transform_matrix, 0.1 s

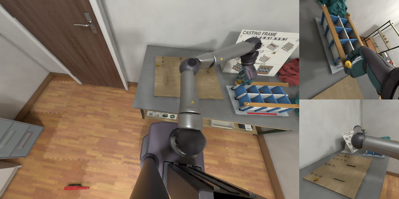R 504 -389 117, 2 1 -100, -67 -74 -2, 20, tips 15 30 124, 24 65 125, 6 64 125, -10 42 56, -22 42 51. Base. Camera 5 162 671, 44 6 -90, 14 -99 0
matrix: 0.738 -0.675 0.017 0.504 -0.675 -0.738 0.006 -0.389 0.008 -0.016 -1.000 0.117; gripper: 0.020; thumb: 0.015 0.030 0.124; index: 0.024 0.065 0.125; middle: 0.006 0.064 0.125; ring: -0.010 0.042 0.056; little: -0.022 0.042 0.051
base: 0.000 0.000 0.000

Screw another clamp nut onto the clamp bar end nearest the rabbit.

matrix: 0.589 -0.808 -0.002 0.504 -0.808 -0.589 0.002 -0.390 -0.003 0.000 -1.000 0.118; gripper: 0.022; thumb: 0.015 0.028 0.124; index: 0.024 0.067 0.125; middle: 0.007 0.066 0.125; ring: -0.010 0.041 0.056
